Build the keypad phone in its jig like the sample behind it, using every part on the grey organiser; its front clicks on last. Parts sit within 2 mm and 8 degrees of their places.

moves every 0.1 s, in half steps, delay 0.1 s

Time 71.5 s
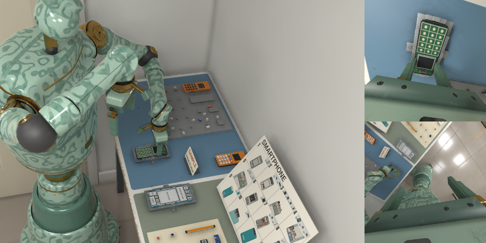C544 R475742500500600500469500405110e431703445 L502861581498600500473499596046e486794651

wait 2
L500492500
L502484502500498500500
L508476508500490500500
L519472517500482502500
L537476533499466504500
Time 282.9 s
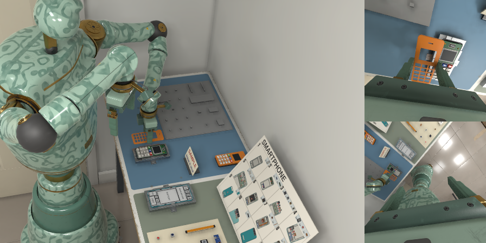C544 R475742500500600500469500405110e431703444 L491855593499600500528500404056e495770657

L515506454
L513510452
L511512460
L509508471
L506504483
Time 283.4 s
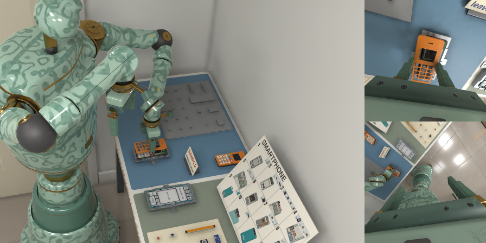C544 R475742500500600500469500405110e431703445 L495857581499600500528500404056e501773647

L502502492
L500502498
L500506500
L500508500
L500508500
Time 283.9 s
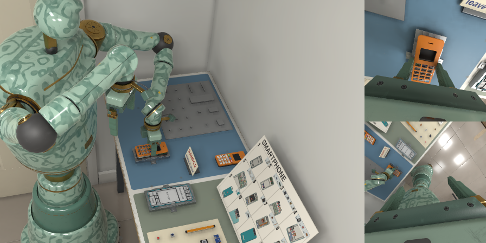C544 R475742500500600500469500405110e431703444 L495859580499600500528500404056e501774645

L498506500
L498504500
L500502502
L500502500
hold
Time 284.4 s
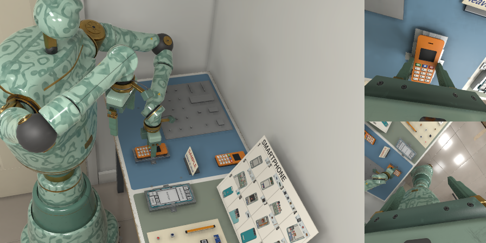C544 R475742500500600500469500405110e431703444 L495860580499600500528500404056e501775645

hold
hold
hold
hold
hold
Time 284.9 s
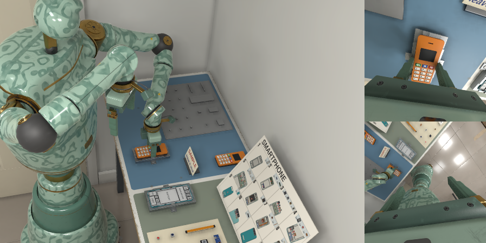C544 R475742500500600500469500405110e431703444 L495860580499600500528500404056e501775645

L500502502
L500502502502502498500
hold
hold
L500502502500500500500
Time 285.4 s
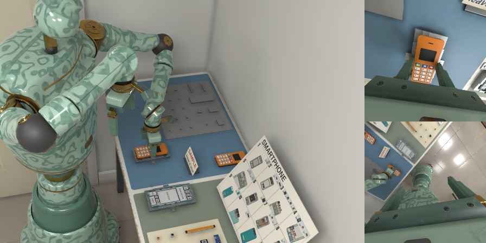C544 R475742500500600500469500405110e431703444 L495860580499600500528501404056e501775645

L500506502
L500512502
L500518502
L500522502
L500524502
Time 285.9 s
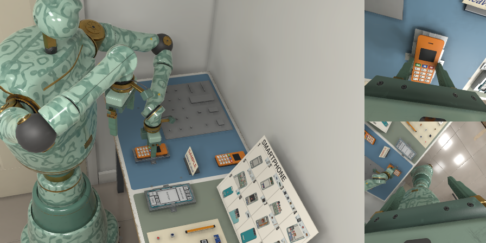C544 R475742500500600500469500405110e431703444 L495861580499600500528500404056e501775645

L500524502
hold
hold
L500504500
L500506502
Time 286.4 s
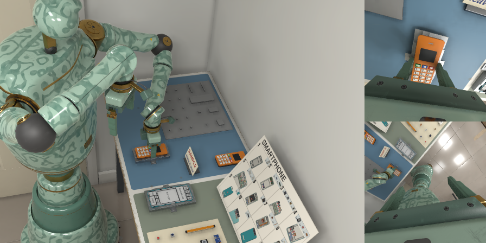C544 R475742500500600500469500405110e431703444 L495861580499600500528500404056e501775645

L500504500
L500500500500500500513
hold
hold
hold
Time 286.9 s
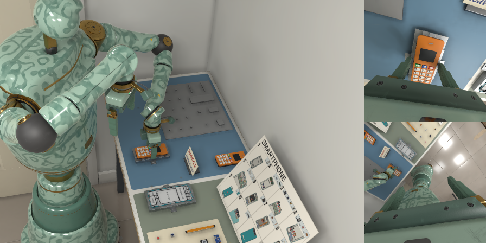C544 R475742500500600500469500405110e431703444 L495861580499600500528500404069e501775645

hold
hold
L500494500
L500486500
L498476500
L498468502
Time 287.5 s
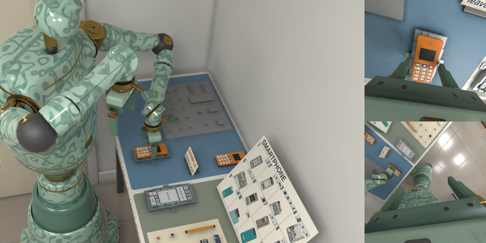C544 R475742500500600500469500405110e431703445 L495857580499600500528500404069e501774646

L500458502
L500450500500500500511
L500446500
L498446500
L498458500
